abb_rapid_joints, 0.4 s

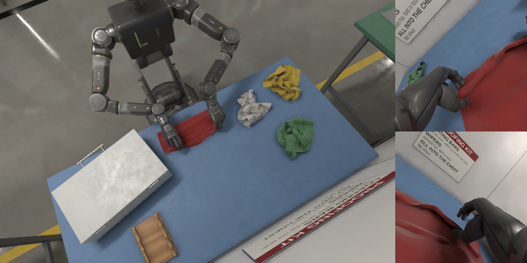R joints 64 34 -87 94 -16 -60 96, 633 -125 880, 64 0 -77, 77 0 64, 30, tips 15 24 125, 23 69 125, 6 69 125, -10 40 66, -21 39 59. L joints 80 29 -90 86 44 -65 68, 605 111 872, 3 0 -100, -100 -2 -3, 32, tips 15 -23 125, 24 -70 125, 6 -70 126, -10 -40 67, -21 -39 60. Torso joints 286. Base. Camera 1054 -152 2019, -36 12 -92, 46 88 -6
T_ROB_R: MoveAbsJ [63.9,34.4,-87.1,94.5,-16.4,-60.5,95.5], vmax, fine, tool0;
T_ROB_R: g_MoveTo 30.2;
T_ROB_R: Set_thumb [15.4,24.1,124.7];
T_ROB_R: Set_index [23.5,69.2,125.2];
T_ROB_R: Set_middle [6.4,69.4,125.3];
T_ROB_R: Set_ring [-9.9,40.1,65.9];
T_ROB_R: Set_little [-21.2,39.0,59.4];
T_ROB_L: MoveAbsJ [80.2,29.2,-89.5,85.7,43.7,-65.2,68.0], vmax, fine, tool0;
T_ROB_L: g_MoveTo 32.2;
T_ROB_L: Set_thumb [15.0,-23.3,124.6];
T_ROB_L: Set_index [23.9,-70.5,125.2];
T_ROB_L: Set_middle [6.3,-70.5,125.5];
T_ROB_L: Set_ring [-9.8,-40.3,66.6];
T_ROB_L: Set_little [-21.5,-39.1,59.8];
Set_torso [285.7];
Set_base [0.0,0.0,0.0];

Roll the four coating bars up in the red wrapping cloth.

T_ROB_R: MoveAbsJ [65.5,34.3,-86.9,94.3,-9.5,-60.0,91.9], vmax, fine, tool0;
T_ROB_R: g_MoveTo 23.2;
T_ROB_R: Set_thumb [15.5,29.0,124.2];
T_ROB_R: Set_index [23.5,66.9,125.0];
T_ROB_R: Set_middle [6.3,65.2,125.2];
T_ROB_R: Set_ring [-9.9,40.0,66.8];
T_ROB_R: Set_little [-21.2,39.0,60.4];
T_ROB_L: MoveAbsJ [80.2,29.4,-89.5,86.1,43.5,-65.3,68.2], vmax, fine, tool0;
T_ROB_L: g_MoveTo 24.2;
T_ROB_L: Set_thumb [15.0,-28.3,124.1];
T_ROB_L: Set_index [23.4,-68.0,125.2];
T_ROB_L: Set_middle [6.3,-65.7,125.4];
T_ROB_L: Set_ring [-9.8,-40.3,65.6];
T_ROB_L: Set_little [-21.3,-39.1,59.9];
Set_base [-0.1,0.0,0.0];
